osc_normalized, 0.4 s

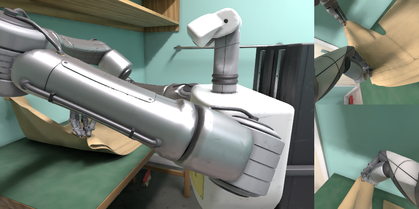R 774 -230 1035, 28 25 -93, 90 -41 16, 0, tips 17 40 135, 26 53 135, 10 56 136, -11 51 131. L 460 -85 927, 9 24 -97, -93 36 0, 0, tips 17 -39 134, 26 -52 135, 8 -52 136, -11 -52 132. Base. Camera 221 529 1171, 1 -97 -25, -100 -1 -1

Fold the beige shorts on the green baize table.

[-0.003, -0.004, 0.005, 0.000, 0.000, 0.000, 1.00, 0.000, 0.000, 0.000, 0.000, 0.000, 0.000, 0.000, 0.000, 0.000, 0.000, 0.000, 0.000, -0.001, -0.001, 0.002, 0.005, -0.002, -0.001, 1.00, 0.000, 0.000, 0.000, 0.000, 0.000, 0.000, 0.000, 0.000, 0.000, 0.000, 0.000, 0.000, 0.000, 0.000, 0.000]
